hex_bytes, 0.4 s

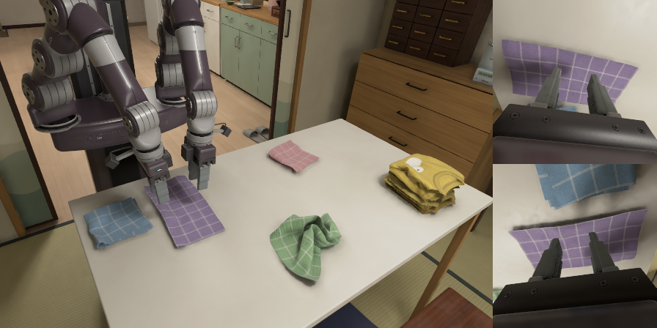R -206 560 687, 7 100 6, -54 -1 84, 43. L -113 560 748, -7 100 -6, 55 -1 -84, 43. Base. Camera 1420, 2 56 83, 100 -4 0

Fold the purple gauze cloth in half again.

8158038F880080080089F8098018FA80080080089F800800800
